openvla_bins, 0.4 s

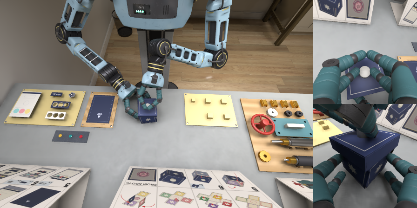R -58 21 688, 70 71 2, -65 65 -38, 74, tips 18 -45 131, 19 45 131, -19 45 131, -19 -45 131. L -34 8 609, -21 96 21, -98 -19 -9, 0, tips 18 10 129, 19 -6 128, -19 -16 130, -19 17 130. Base. Camera 1445, 0 -50 -87

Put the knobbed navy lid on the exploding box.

129 130 130 128 128 128 169 128 128 128 128 128 128 128 128 128 128 128 128 125 127 132 116 139 121 0 128 128 128 128 128 128 128 128 128 128 128 128 128 128 128
